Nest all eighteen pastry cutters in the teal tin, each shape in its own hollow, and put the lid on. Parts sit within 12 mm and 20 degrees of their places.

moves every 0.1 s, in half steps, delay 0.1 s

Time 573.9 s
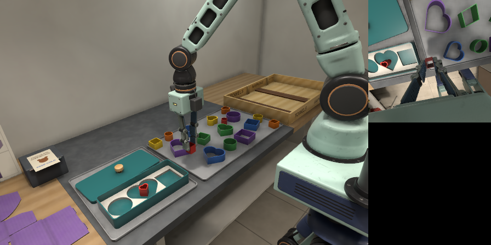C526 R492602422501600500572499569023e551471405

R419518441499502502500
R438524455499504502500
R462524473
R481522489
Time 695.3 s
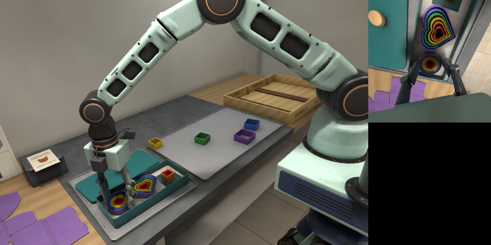C526 R445620382500600500595500469066e516498389

R500500496
hold
R499504497
R499506497
R499508497
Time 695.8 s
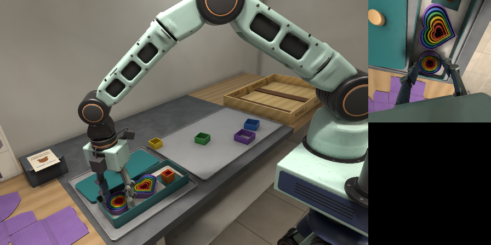C526 R445620382500600500595500469066e516499389

hold
hold
hold
R498500499
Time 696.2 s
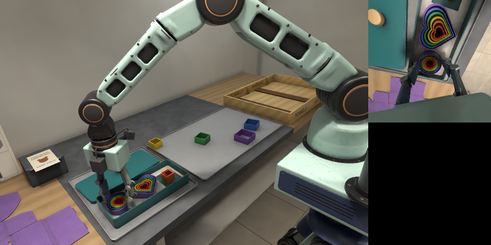C526 R445620382500600500595500469066e516499389

hold
hold
hold
R500500500
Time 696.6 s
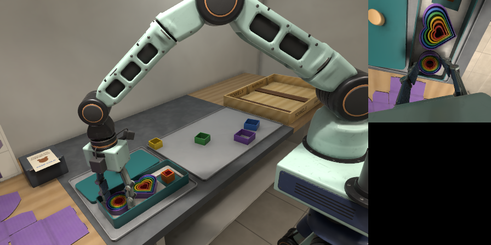C526 R445620382500600500595500469066e516499389

hold
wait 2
R500500500500500500511
hold
hold
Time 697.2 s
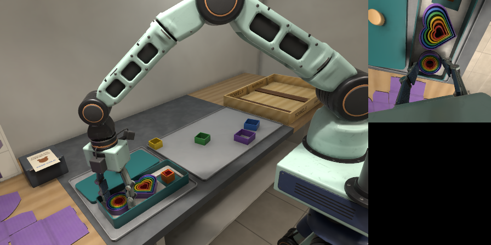C526 R445620382500600500595500469072e516499389

hold
R500498500
R501484498
R500468500
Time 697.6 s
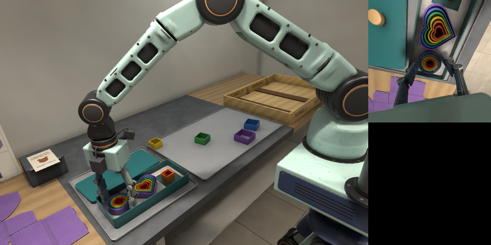C526 R445619382500600500595500469077e516499389

R503446512500502500500
R506438534500506500475
R516454574500510500500
R522480611500516500500
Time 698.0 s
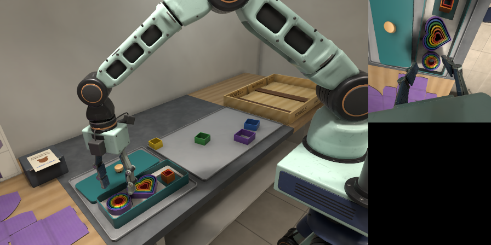C526 R446607390500600500594501465065e522491392

R525494628498520499500
R527502628498522499500
R528508627501522498500
R525510628501522498500
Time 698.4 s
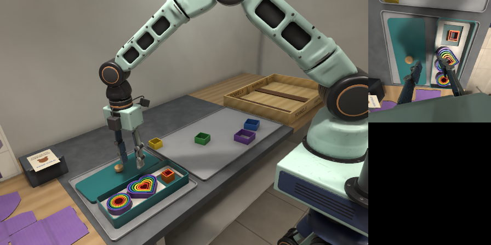C526 R451607414500600499588500452052e525490401

R524512629500522500500
R525512628500522500500
R526508626502522501500e510520558
R524504620502522501500e511520556
